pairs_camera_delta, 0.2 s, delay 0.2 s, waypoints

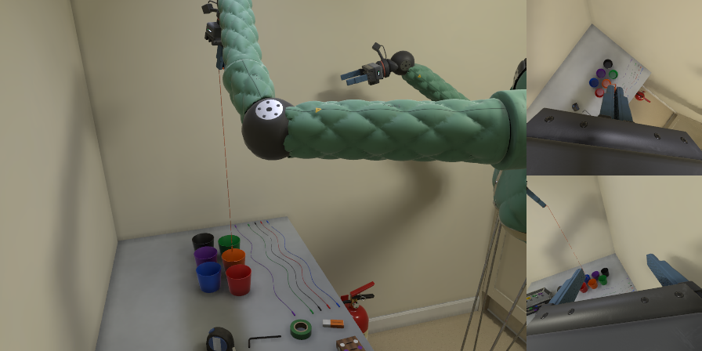R 315 -362 1494, -96 26 12, 1 -38 93, 110. L -123 -329 1176, -21 74 64, 79 -26 56, 4. Camera 845, -4 -93 -36

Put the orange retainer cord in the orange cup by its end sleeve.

R: position x=-1 y=+0 z=+1 | L: position x=+0 y=+0 z=+0 rotation rx=-0.1 ry=+0.0 rz=+0.0 grip=-3
